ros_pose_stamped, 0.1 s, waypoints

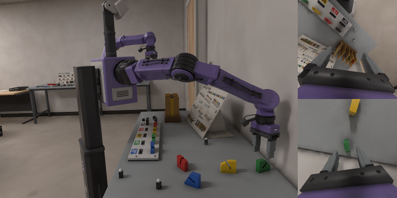R 453 -660 86, 0 0 -100, 13 99 0, 55. L 386 176 408, 0 0 -100, 0 100 0, 94. Base. Camera -276 -1160 472, 42 89 -19, 90 -43 -5
right_pose: {position: {x: 0.4532, y: -0.6603, z: 0.0855}, orientation: {x: 0.064, y: 0.998, z: -0.001, w: 0.000}}
right_gripper: {position: 0.0551}
left_pose: {position: {x: 0.3861, y: 0.1756, z: 0.4076}, orientation: {x: -0.001, y: 1.000, z: 0.000, w: 0.001}}
left_gripper: {position: 0.0940}
base: {forward: 0.0000, left: 0.0000, turn_left: 0.000}

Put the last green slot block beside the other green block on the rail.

right_pose: {position: {x: 0.4538, y: -0.6612, z: 0.0743}, orientation: {x: 0.057, y: 0.998, z: -0.002, w: -0.001}}
right_gripper: {position: 0.0421}
left_pose: {position: {x: 0.3862, y: 0.1756, z: 0.4075}, orientation: {x: -0.001, y: 1.000, z: 0.000, w: 0.001}}
base: {forward: -0.0003, left: 0.0001, turn_left: 0.000}
